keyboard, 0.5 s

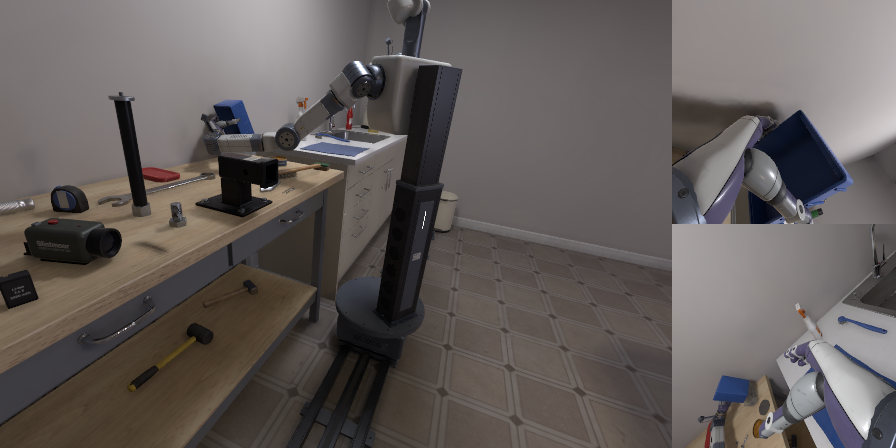R 107 -97 1792, -79 34 -52, -47 21 86, 96, tips 15 -12 123, 21 106 124, 4 106 125, -13 107 122, -28 104 102. L -488 157 1519, 48 -38 79, 84 -4 -53, 96, tips 16 21 119, 21 -112 120, 4 -109 125, -13 -109 120, -28 -102 104. Base. Camera 1229, 3 39 92, 100 -8 0

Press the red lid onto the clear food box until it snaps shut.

L> d18 r30 w31 k17 e3 j11
